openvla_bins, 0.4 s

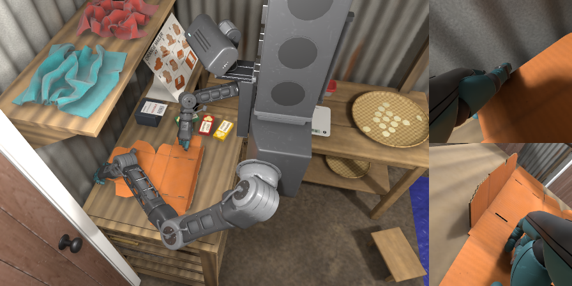R -125 6 1507, 0 60 80, -16 79 -59, 30, tips 16 16 107, 16 78 107, 6 44 75, -10 40 66. L -446 164 1374, -2 59 81, 98 15 -9, 0, tips 64 -96 80, 23 -81 105, 5 -84 111, -13 -78 106. Base. Camera 1216, -2 -60 -80

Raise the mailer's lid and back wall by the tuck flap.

128 128 128 128 128 128 84 128 127 128 128 128 129 128 128 128 128 128 128 142 93 116 128 128 128 0 128 128 128 128 128 128 128 128 128 128 128 128 128 128 128
